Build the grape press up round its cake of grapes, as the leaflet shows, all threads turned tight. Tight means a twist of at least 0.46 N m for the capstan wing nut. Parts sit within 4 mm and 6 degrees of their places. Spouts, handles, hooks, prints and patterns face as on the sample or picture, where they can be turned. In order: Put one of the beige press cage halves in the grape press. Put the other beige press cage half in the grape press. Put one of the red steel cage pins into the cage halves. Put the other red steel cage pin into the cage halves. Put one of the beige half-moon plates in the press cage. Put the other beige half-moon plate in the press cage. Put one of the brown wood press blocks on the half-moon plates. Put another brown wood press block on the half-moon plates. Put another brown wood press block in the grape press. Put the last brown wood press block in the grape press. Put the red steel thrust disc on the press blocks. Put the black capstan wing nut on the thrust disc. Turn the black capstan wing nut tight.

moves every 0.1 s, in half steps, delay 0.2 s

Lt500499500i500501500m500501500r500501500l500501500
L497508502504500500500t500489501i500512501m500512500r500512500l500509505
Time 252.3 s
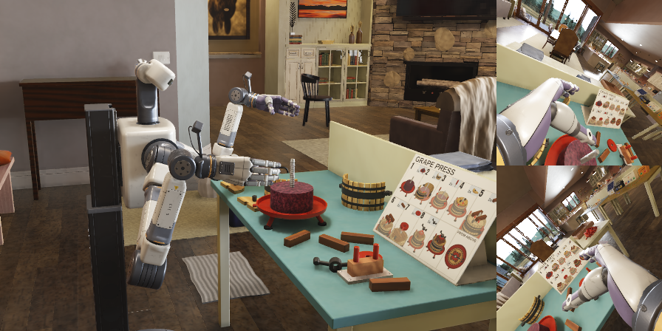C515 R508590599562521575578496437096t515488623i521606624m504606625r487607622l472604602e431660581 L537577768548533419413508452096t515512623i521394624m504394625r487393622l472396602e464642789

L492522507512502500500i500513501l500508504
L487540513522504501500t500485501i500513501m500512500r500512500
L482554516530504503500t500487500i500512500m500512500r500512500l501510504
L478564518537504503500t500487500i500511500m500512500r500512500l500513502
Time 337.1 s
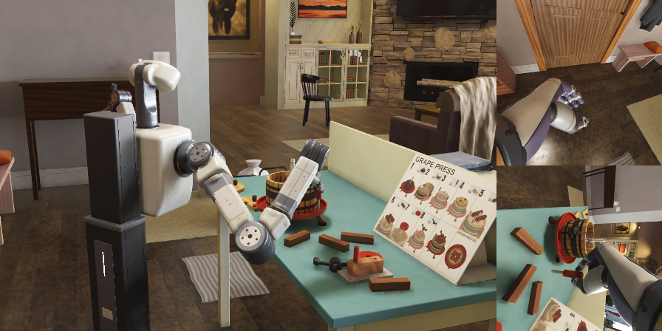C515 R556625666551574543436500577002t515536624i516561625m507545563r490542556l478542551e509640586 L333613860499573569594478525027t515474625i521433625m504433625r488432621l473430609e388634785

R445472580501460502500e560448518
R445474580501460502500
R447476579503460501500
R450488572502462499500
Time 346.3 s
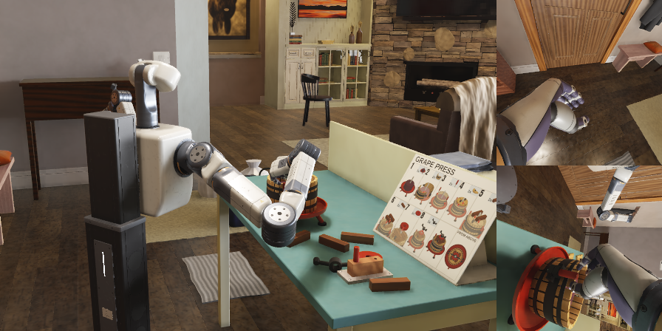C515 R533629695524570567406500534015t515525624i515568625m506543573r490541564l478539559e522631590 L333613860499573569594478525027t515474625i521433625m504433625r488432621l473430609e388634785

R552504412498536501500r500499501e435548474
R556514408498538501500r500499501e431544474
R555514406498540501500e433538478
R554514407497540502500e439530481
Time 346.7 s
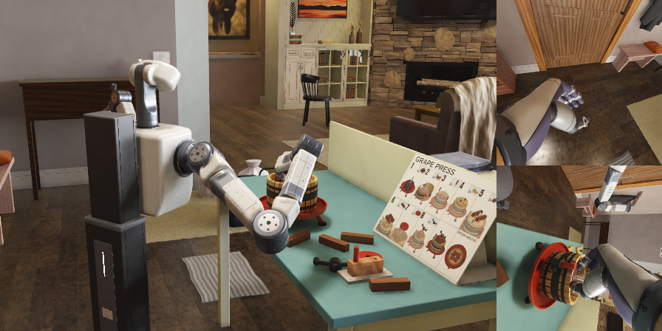C515 R541626680536570561414500551015t515525624i515568625m506543574r490540565l479539560e511639585 L333613860499573569594477525027t515474625i521433625m504433625r488432621l473430609e388634785

R552514405497540502500e443524483
R551514403498538501500e447520485
R549514403498538501500
R546514402498540501500
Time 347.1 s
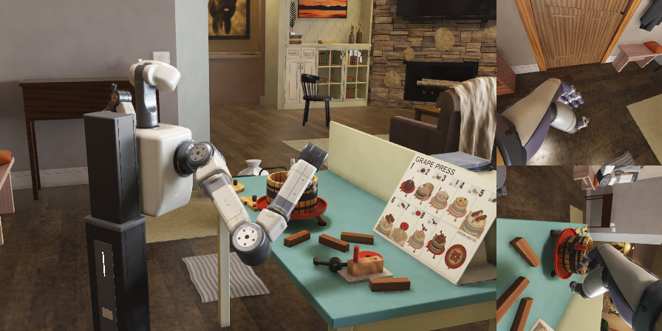C515 R553629661550572549431499572015t515525624i515568625m506543574r490540566l479539560e499644582 L333613860499573569594477525027t515474625i521433625m504433625r488432621l473430609e388634785

R544512403497540502500
R543512401497540502500
R540512401498538501500e463500489
R538514400498540501500
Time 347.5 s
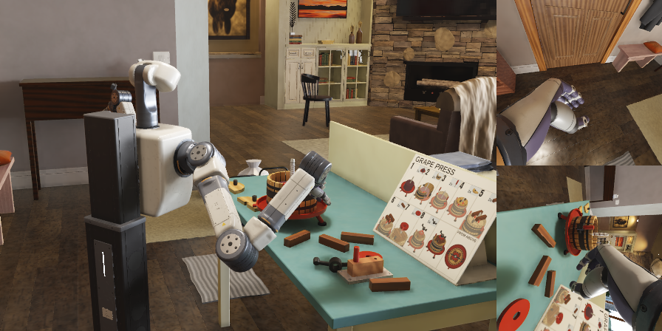C515 R562632640560573533453499588015t515525624i515568625m506543574r490540566l479539560e491647580 L333613860499573569594477525027t515474625i521433625m504433625r488432621l473430609e388634785

R535512399498540501500
R537514398498540501500
R535522411498534501500
R533540431498526501500
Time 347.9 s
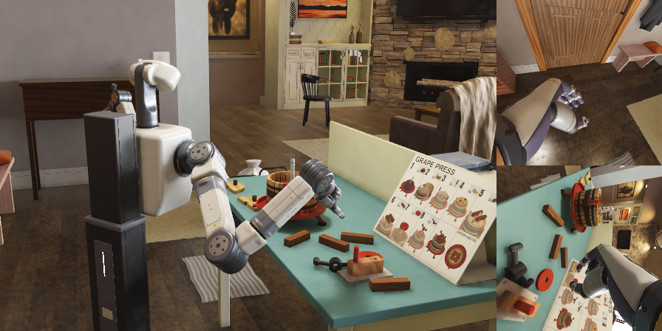C515 R570634619566574515479499598015t515525624i515568625m506543574r490540566l479539560e484647579 L333613860499573569594477525027t515474625i521433625m504433625r488432621l473430609e388634785

R527550456498518501500
R518548480
R509532495
R503516501
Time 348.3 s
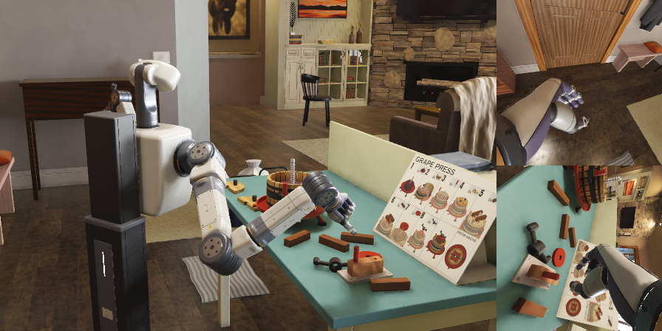C515 R576642606567575503495500600015t515525624i515568625m506543574r490540566l479539560e482649580 L333613860499573569594478525027t515474625i521433625m504433625r488432621l473430609e388634785

hold
hold
hold
hold
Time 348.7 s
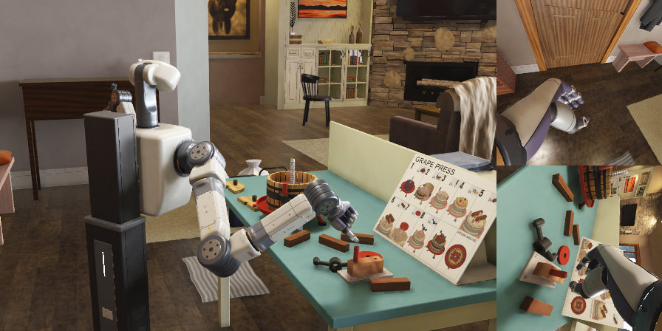C515 R577645606567574503495500600015t515525624i515568625m506543574r490540566l479539560e481650580 L333613860499573569594478525027t515474625i521433625m504433625r488432621l473430609e388634785

R503512501t500498500i500502500
R505526501
R507540500
R510544501
R507538500
R505528501
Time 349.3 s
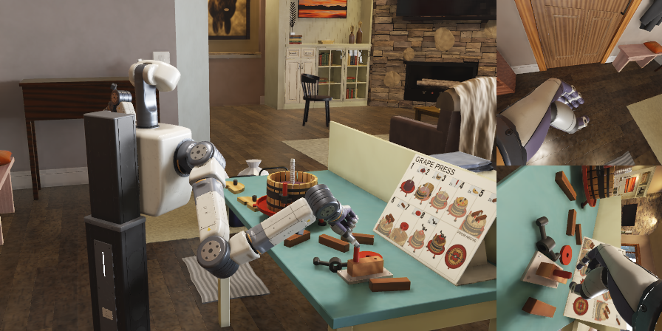C515 R578651606567574503495500600018t515524624i516570625m506543574r490540566l479539560e480652582 L333613860499573569594478525027t515474625i521433625m504433625r488432621l473430609e388634785

R503516501
hold
hold
hold
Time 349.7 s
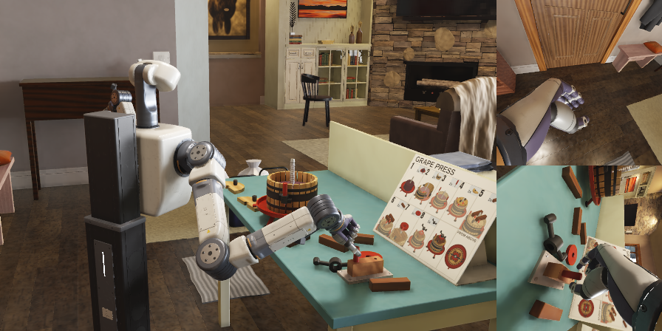C515 R579656606567574503495500600018t515523624i516570625m506543574r490540566l479539560e480654583 L333613860499573569594478525027t515474625i521433625m504433625r488432621l473430609e388634785

hold
Rt500506500i499496500
hold
Ri500496500
Rt500505500i500495500
Rt500504500i500495500
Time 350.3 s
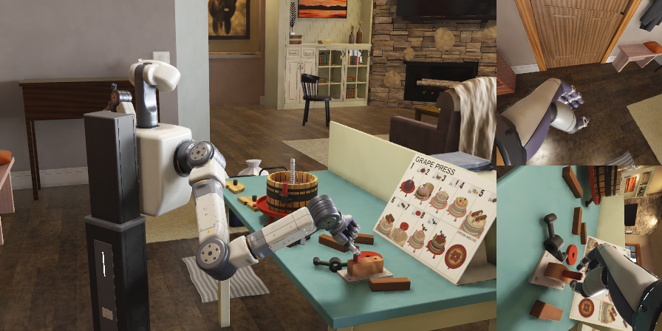C515 R579656606567574503495500600011t515529624i515567625m506543574r490540566l479539560e480654583 L333613860499573569594478525027t515474625i521433625m504433625r488432621l473430609e388634785

Rt500504500i500495500
Rt500504500i501495500
Rt500505500i501495500
Rt500504499i500496499
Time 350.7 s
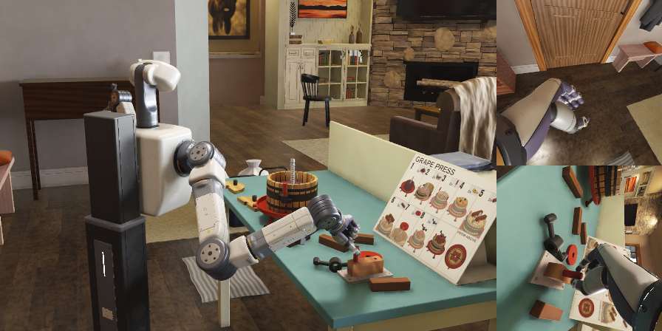C515 R579656606567574503495500600005t515532625i515562626m506543574r490540566l479539560e480654583 L333613860499573569594478525027t515474625i521433625m504433625r488432621l473430609e388634785

Rt501510496i501490496m500500497r500500498l500500498
Rt502516494i503484494r500500497
Rt502517494i503484494m500500497l501500497
R500492500t502517494m500500497r500500497
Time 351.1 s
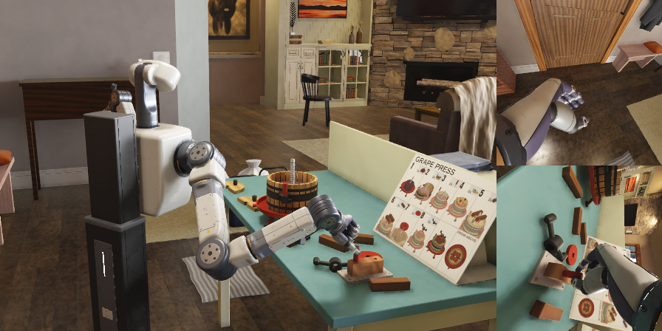C515 R579656606567574503495500600003t515534624i516560625m506543572r490540564l479539558e480654583 L333613860499573569594478525027t515474625i521433625m504433625r488432621l473430609e388634785

R500478500i502484494m500500497r500500497l501501497
R500460500m500500497
R499448503m500500497r500500497l500500498
R497444518500496500500m500500497r500501497l500500498
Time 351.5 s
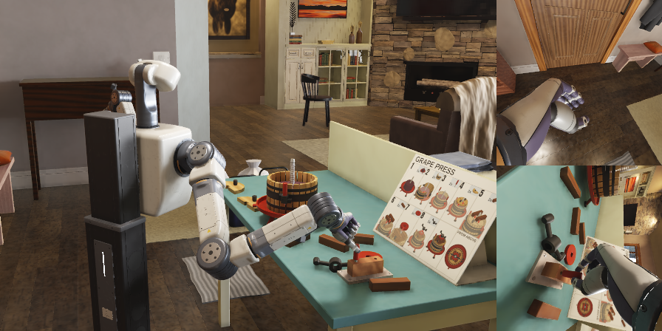C515 R579652606567574503495500600002t515534624i516560625m506544569r490540561l479540555e481652582 L333613860499573569594478525027t515474625i521433625m504433625r488432621l473430609e388634785

R492448545500492500500
R486454574500486500500m500500497r500501498l500501498
R481460596500482500500
R478464607500480500500e531486497
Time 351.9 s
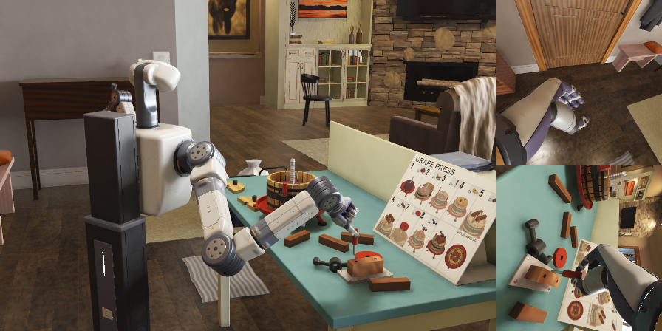C515 R578642614566575506490500600002t515534624i516560625m506544566r490541558l479540553e485649581 L333613860499573569594478525027t515474625i521433625m504433625r488432621l473430609e388634785

R478464607500480500500m500501498r500501499l500501498
R478462607500478500500
R479458604501478502500
R479454604501480502500r499501499
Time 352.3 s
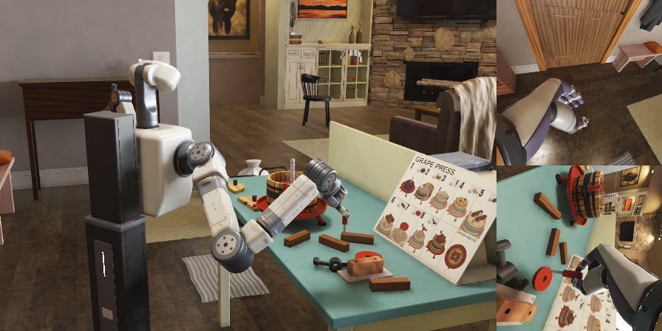C515 R573634636565575515476501597003t515534624i516560625m506545563r490542557l478542551e493646580 L333613860499573569594478525027t515474625i521433625m504433625r488432621l473430609e388634785

R479452604502480499500
R479450604502480499500
R479448601500480500500
R479448601500480500500e574442518
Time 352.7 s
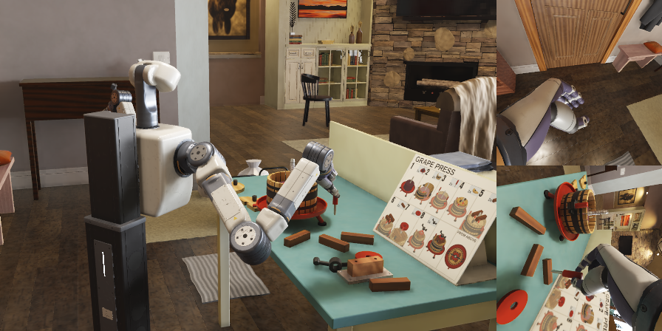C515 R569625657562575524463500593003t515534624i516560625m506545563r490543556l478542551e506639583 L333613860499573569594478525027t515474625i521433625m504433625r488432621l473430609e388634785

R479446601502480499500e573438524
R479448601503480501500e571434529
R481448600503480501500
R480452603500480500500
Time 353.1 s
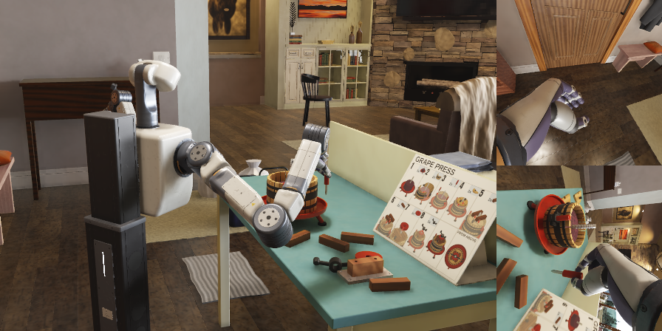C515 R565614678558575533451500587003t515534624i516560625m506545563r489543556l478542551e521627588 L333613860499573569594478525027t515474625i521433625m504433625r488432621l473430609e388634785

R479456604500480500500
R478462607500480500500
R479468608502478499500
R478478611502478499500
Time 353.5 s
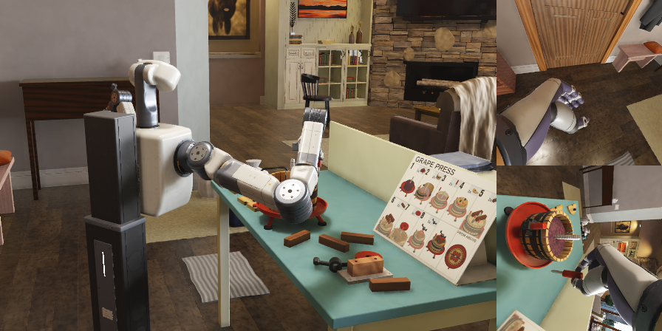C515 R560605699553575540439500579003t515534624i516560625m506545563r489543556l478542551e535611597 L333613860499573569594478525027t515474625i521433625m504433625r488432621l473430609e388634785

R478490611502478499500
R478506611501478502500
R479522608501478502500
R478536607502480499500
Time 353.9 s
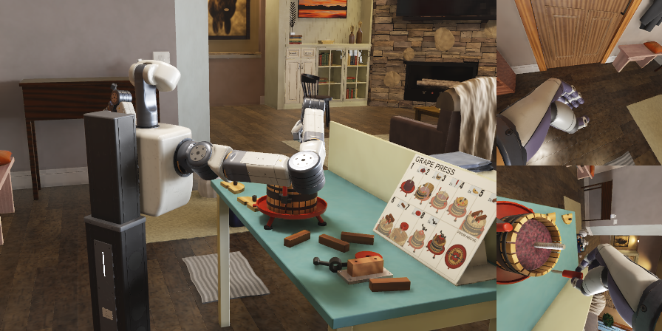C515 R556603722546575547428500569003t515534624i516560625m506545563r489543556l478542551e543594609 L333613860499573569594478525027t515474625i521433625m504433625r488432621l473430609e388634785

R480548603502480499500
R481558593502482499500
R486568577503484501500e512470565
R490568553e506476548
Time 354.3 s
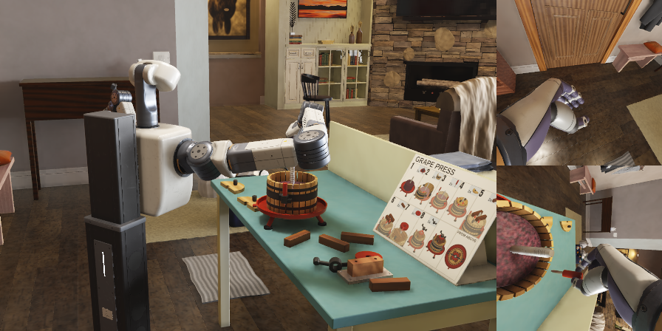C515 R551611743539575553419500559003t515534624i516560625m506545563r489543556l478542551e548583625 L333613860499573569594478525027t515474625i521433625m504433625r488432621l473430609e388634785

R496554524502496499500e503490524
R499536505
R501520497
hold
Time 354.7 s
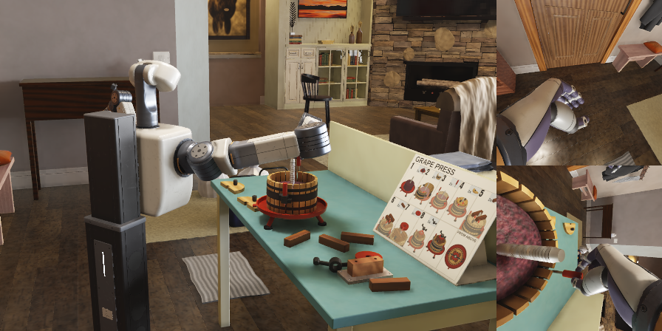C515 R550622750537575555417500555003t515534624i516560625m506545563r489543556l478542551e549580631 L333613860499573569594478525027t515474625i521433625m504433625r488432621l473430609e388634785

R500500500
hold
hold
hold
R502508499504500502500
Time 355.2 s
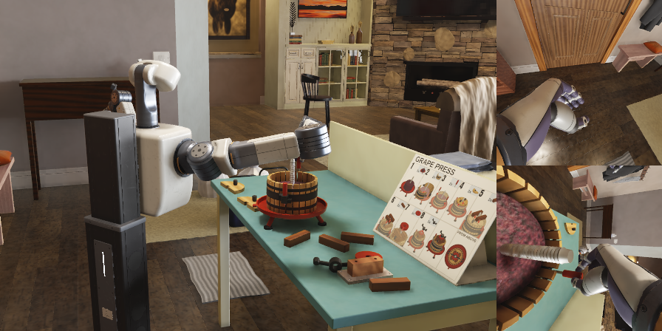C515 R550623750537575556417500555003t515534624i516560625m506545563r489543556l478542551e549580631 L333613860499573569594478525027t515474625i521433625m504433625r488432621l473430609e388634785

R501516497505500504500
R501520497e500502496
R500516500e498494501
Re498492501
hold
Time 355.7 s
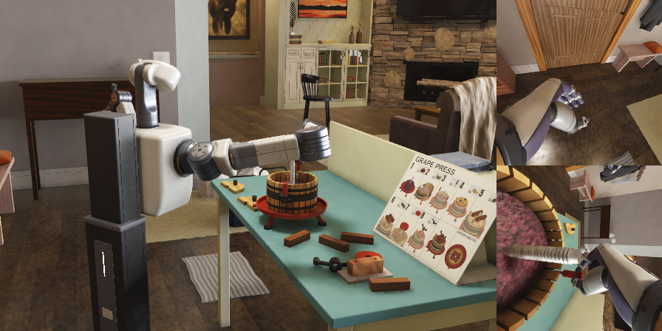C515 R550626750535574557417497555003t515534624i516560625m506545563r489543556l478542551e549581630 L333613860499573569594478525027t515474625i521433625m504433625r488432621l473430609e388634785

hold
hold
hold
hold
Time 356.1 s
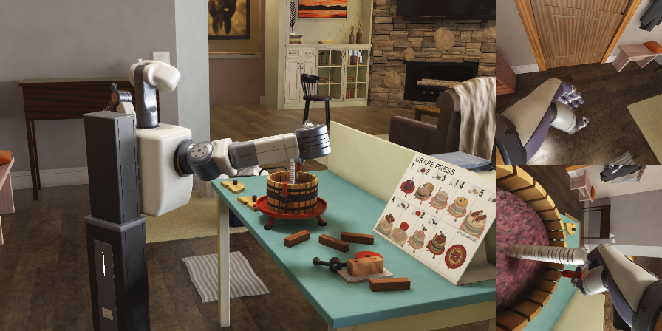C515 R550627750535574557417497555003t515534624i516560625m506545563r489543556l478542551e549581631 L333613860499573569594478525027t515474625i521433625m504433625r488432621l473430609e388634785

R500510500
R500520500
R500528500
R500528500
R499528498
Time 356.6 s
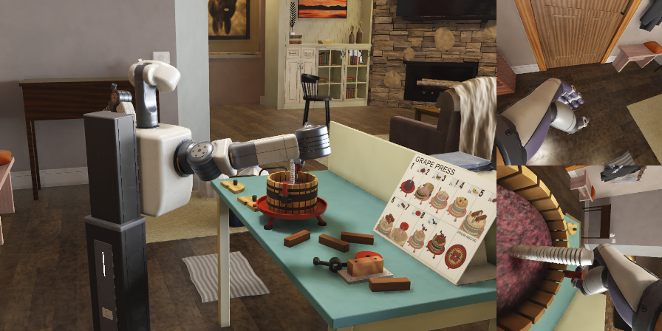C515 R550630750535574557417497555003t515534624i516560625m506545563r489543556l478542551e549581631 L333613860499573569594478525027t515474625i521433625m504433625r488432621l473430609e388634785

R499524498
R500514500e500498504
Re499494503
hold
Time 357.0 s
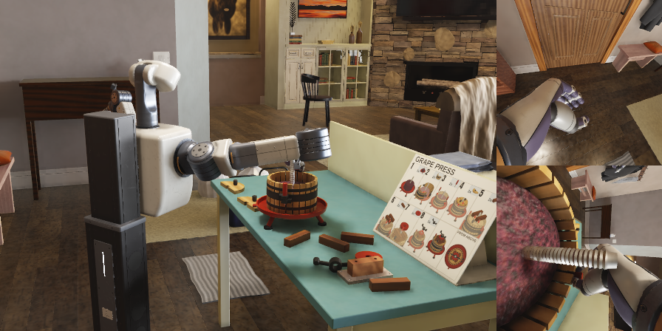C515 R550634750535574557417497555003t515534624i516560625m506545563r489543556l478542551e549582631 L333613860499573569594478525027t515474625i521433625m504433625r488432621l473430609e388634785

Rt504516494r500501500
R500502500
hold
hold
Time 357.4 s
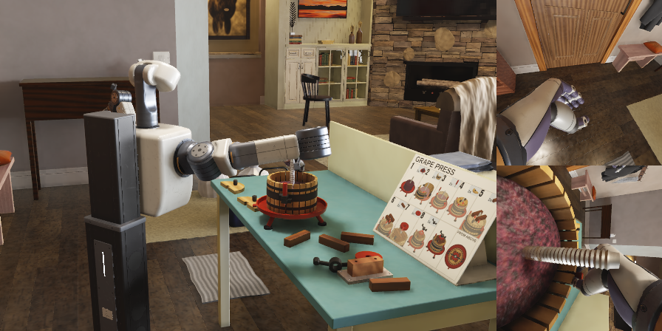C515 R550634750535574557417497555003t515534624i516560625m506545563r490543556l478542551e549582631 L333613860499573569594478525027t515474625i521433625m504433625r488432621l473430609e388634785

R500504500
hold
R500506500
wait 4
R500502500
R500498500
hold
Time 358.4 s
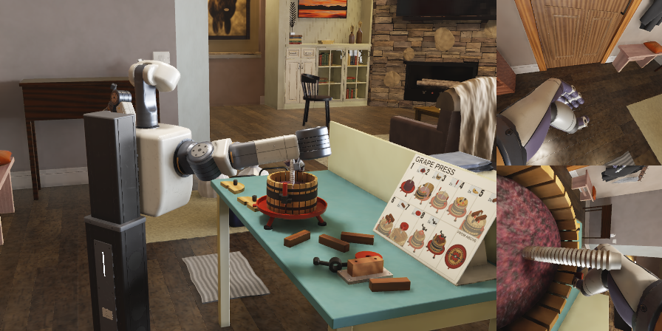C515 R550634750536574557417497555003t515534624i516560625m506545563r490543556l478542551e549582632 L333613860499573569594477525027t515474625i521433625m504433625r488432621l473430609e388634785

hold
hold
Rt502508498i501492498
Rt499500500i500499500
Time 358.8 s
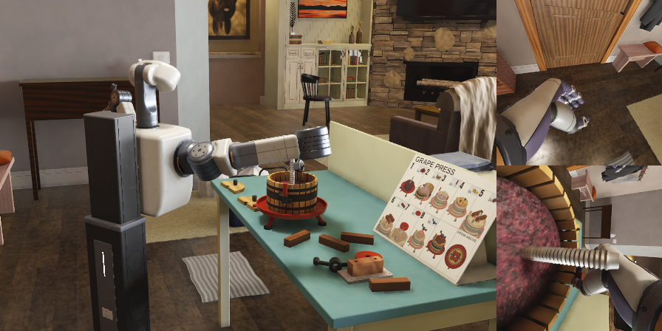C515 R550634750535574557417497555003t515534624i516560625m506545563r490543556l478542551e549582632 L333613860499573569594478525027t515474625i521433625m504433625r488432621l473430609e388634785

Rt500498500i500502500
Rt500496500i500504500
R502500499t501493500i500506500m500500502r500499502l500499501
Rt501492500i500506500m500497504r500498505l501498505
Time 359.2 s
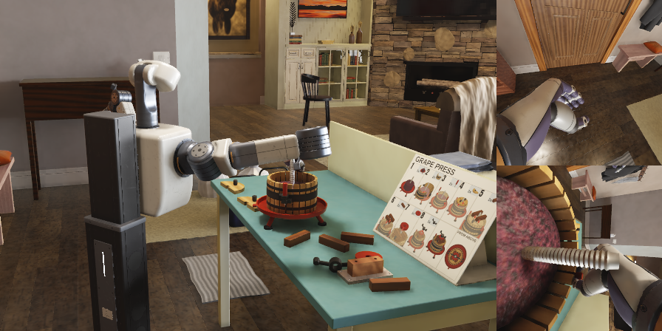C515 R550634750535574557417497555006t514532624i516563625m506545563r490543556l478542551e549582632 L333613860499573569594478525027t515474625i521433625m504433625r488432621l473430609e388634785

Rt501492501m500499507r500499504l500499504
Rt501494501m500500506r501497504l501498504
Rm500500506r500498504l501499504
Rt501497500m500500505l501499504
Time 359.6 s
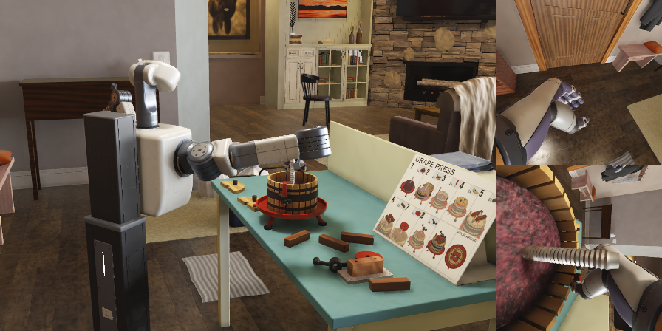C515 R550634750535574557417497555016t515524624i516569625m506543569r490541561l478540555e549582631 L333613860499573569594478525027t515474625i521433625m504433625r488432621l473430609e388634785

Rt501498500m500500502r500500502
Rt501499500m500501502r500500502
Rt501500500l500500501
R500498500
R499486498t501501500r500501501
R497470495
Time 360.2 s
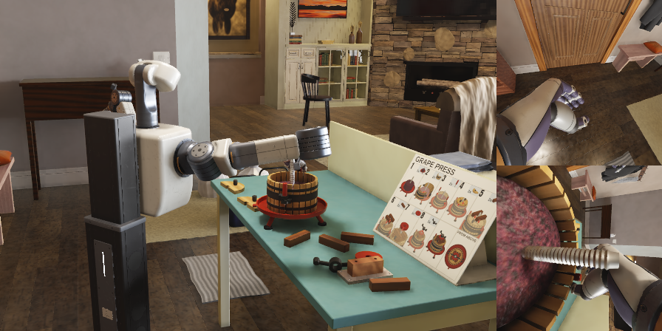C515 R550634750535574557417497555018t515523624i516569626m507544574r490540565l479539559e549582631 L333613860499573569594478525027t515474625i521433625m504433625r488432621l473430609e388634785

R496450489t500502500
R495436477
R502430457
R509430434
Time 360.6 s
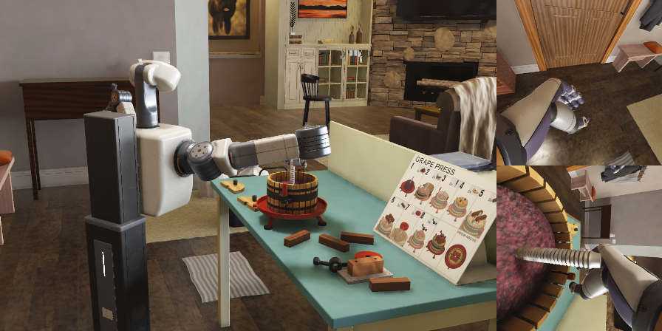C515 R549627748535574557417497555017t516524624i516569626m507544574r490540566l478539559e548580628 L333613860499573569594478525027t515474625i521433625m504433625r488432621l473430609e388634785

R513436417
R514440412
R514446407
R516454404
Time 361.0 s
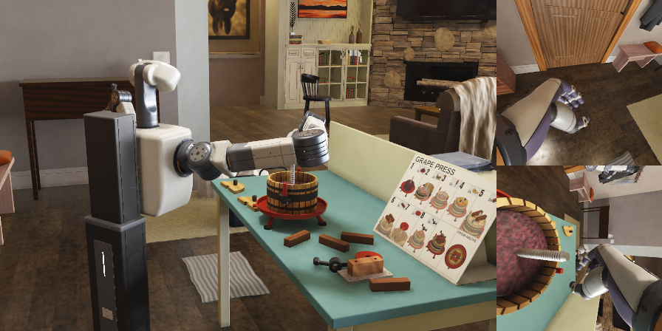C515 R551614735536574557417497555016t515525624i516569626m507544574r490540566l478539559e545587614 L333613860499573569594477525027t515474625i521433625m504433625r488432621l473430609e388634785

R517464401
R518472398
R516482404
R514490412
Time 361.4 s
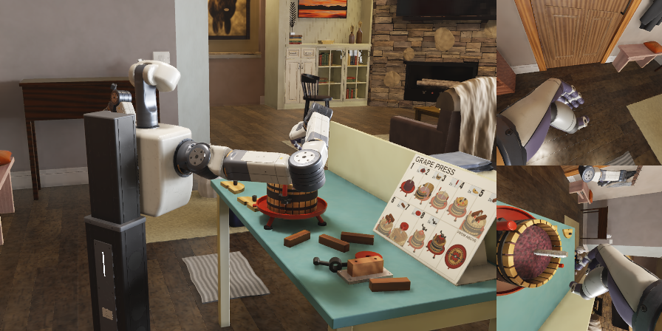C515 R554605715535574558417497555016t515525624i516569625m507544574r490540566l478539559e541603604 L333613860499573569594477525027t515474625i521433625m504433625r488432621l473430609e388634785

R512496432
R509498453
R504500476
R502500492
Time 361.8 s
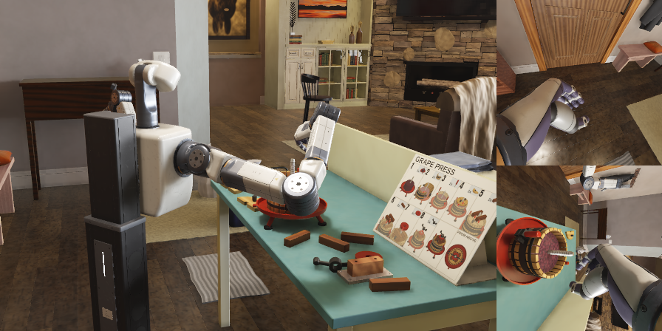C515 R557603699535574558417497555016t515525624i516569625m507544574r490540566l478539559e537615601 L333613860499573569594477525027t515474625i521433625m504433625r488432621l473430609e388634785

hold
hold
R500498500e499492498 L500498500
R500492500e499488498 L500490500
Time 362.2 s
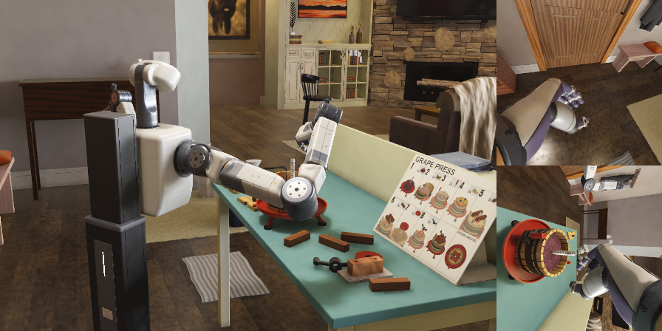C515 R557603697535574557417497555016t515525624i516569626m507544574r490540566l478539559e537615601 L333613860499573569594478525027t515474625i521433625m504433625r488432621l473430609e388634785

R500480500e498478497 L500480500e500480500
R500470500e499468498 L500470500e500470500
R500460500e499458498 L500460500e500460500
R500450500e500452500 L500450500e501452502
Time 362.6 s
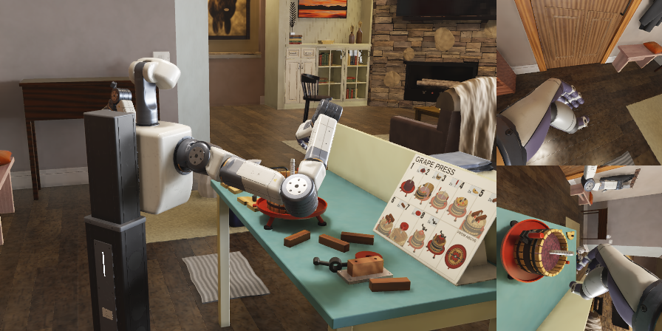C515 R557599697535574557417497555016t515525624i516569626m507544574r490540566l478539559e537611600 L333609860499573569594478525027t515474625i521433625m504433625r488432621l473430609e388630785

R500442500e504448502 L500442500e500446504
R500446500e503452501 L500446500e499450503
R498454501e500456500 L500454500e498454501
R498456501e499456498 L500458500e499456498
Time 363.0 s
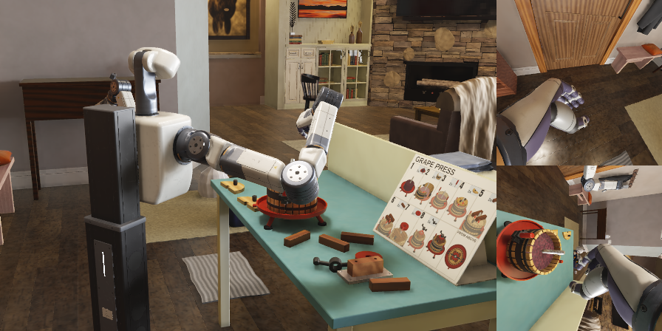C515 R557588697535574557417497555016t515525624i516569625m507544574r490540566l478539559e537601601 L333598860499572569594477525027t515474625i521433625m504433625r488432621l473430609e388620786

R500456500e499454498 L500456500e502456499
R500458500e499458498 L500458500e502458499
R500456500e500458500 L500456500e500456500
R500454500e500456500 L500454500e500454500
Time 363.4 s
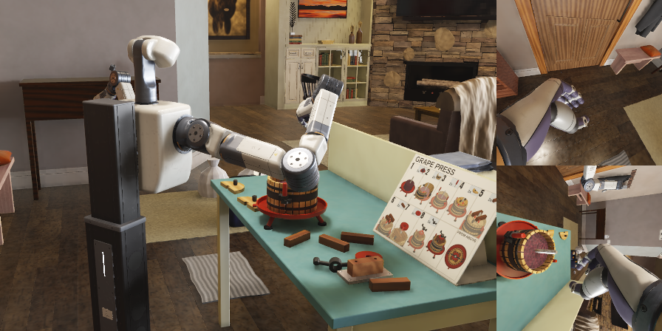C515 R557580697535574557417497555016t515525624i516569626m507544574r490540566l478539559e537592600 L333589860499573569594478525027t515474625i521433625m504433625r488432621l473430609e388611786

R500456500e499456498 L500456500e500456500
R500456500e500456500 L500456500e500456500
R500454500e500456500 L500456500e500456500
R500456500e499456498 L500456500e500456500
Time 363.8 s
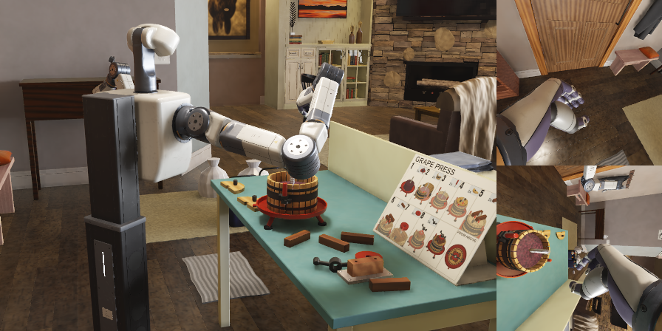C515 R557570697535574557417497555016t515525624i516569625m507544574r490540566l478539559e537583601 L333580860499573569594478525027t515474625i521433625m504433625r488432621l473430609e388602786

R500460500e499458498 L500458500e500458500
R500458500e500458500 L500458500e500458500
R500458500e500460500 L500460500e500460500
R500460500e500460500 L500462500e500460500
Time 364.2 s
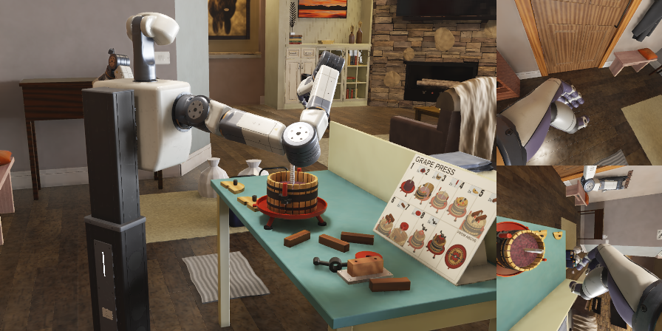C515 R557562697535574557417497555016t515525624i516569626m507544574r490540566l478539559e537574600 L333572860499573569594478525027t515474625i521433625m504433625r488432621l473430609e388593786

R500460500e499460498 L500460500e500460500
R500460500e500460500 L500458500e500460500
R500460500e500462500 L500460500e500460500
R500462500e499462498 L500464500e499462498
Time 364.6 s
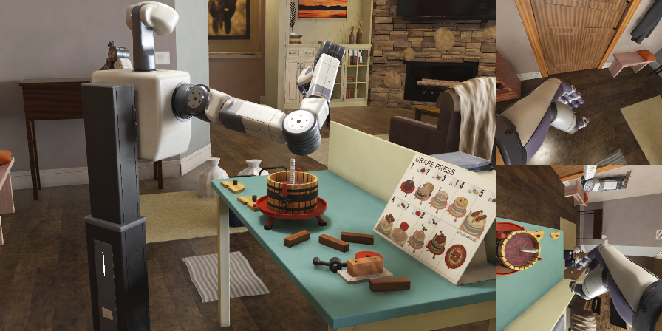C515 R557554697535574557417497555016t515525624i516569626m507544574r490540566l478539559e537566600 L333563860499573569594478525027t515474625i521433625m504433625r488432621l473430609e388585786

R500468500e496464498 L500470500e500466496
R500480500e496474498 L500478500e501474495
R500490500 L500488500
hold
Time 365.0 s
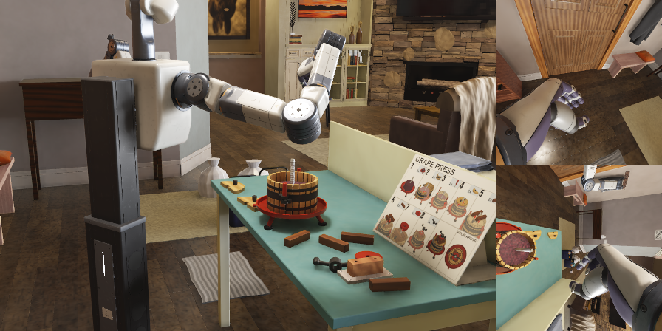C515 R557547697535574557417497555016t515525624i516569625m507544574r490540566l478539559e537559600 L333557860499573569594478525027t515474625i521433625m504433625r488432621l473430609e388578785

hold
B500500498
B500500493
B500500484
